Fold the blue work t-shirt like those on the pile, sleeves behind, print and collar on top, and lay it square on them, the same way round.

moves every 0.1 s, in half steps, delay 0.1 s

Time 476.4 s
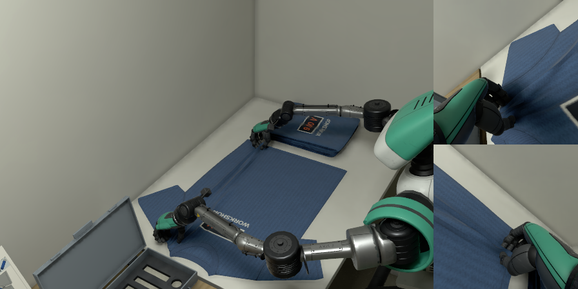C534 R530806692499600500416500554006t516542620i521562623m504564623r488564622l472566609e629746649 L449806566500600501585500447027t515475624i521432625m504433625r488432622l472430609e530752492

R500510500t499494502i500501501 Lt502483496i500509498m500504499
Rr500498500l500498500 Lt502481494i499510497m500505498r500502500l500502500
Rt500502500i500498500m500499501 L500510500t502481493i499511497m500506498r500502500l500502500
Rt500504499 Lt501488496i500508498r500503500l500503500
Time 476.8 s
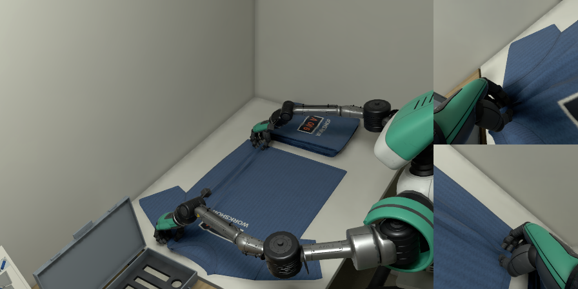C534 R530806692499600500416499554011t516537622i521561624m504563624r488561622l472563609e629746649 L450807565500600501585500447007t517460621i521440624m504436624r488437622l472435609e530752492

R502510500m500499500 Lt500492497i500506498m500503500
Rt500502500m500499500r499498500l500498500 L500510498t500494498i500506499r500503500l500503500
Rt500506498i500496499m500498500
Rt501508498i500495499m500498500 Lt500493498
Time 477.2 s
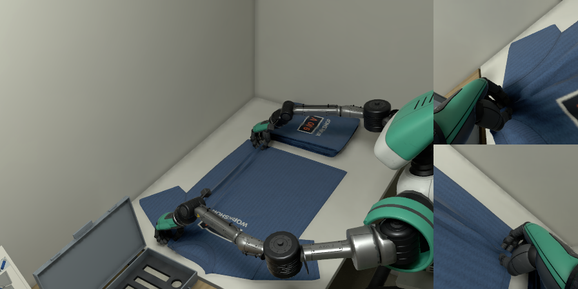C534 R530806692499600500416499554007t516539622i521560624m504561624r487559622l472561609e629746649 L449807565500600501585500447005t516459621i521441624m504439624r488441622l472439609e530752492

Rt502516494i499491497m500496499 Lt501486495i500509497m500505499r500502500l500501500
Rt502518493i499490497m500495499r500499500 Lt501485494i499510497
Rt503523489i499486495m500493498l501499500 Lt502478489i499514495m500507498r500502500l500502500
Rt503524487i500485494m500492497r500498500l501498500 Lt502477488i499515494m500507497
Rt504528485i499482493m500491497 Lt503472485i499518492m500508497r500502500
Ri499482493l500498500 Li499519492m501509497
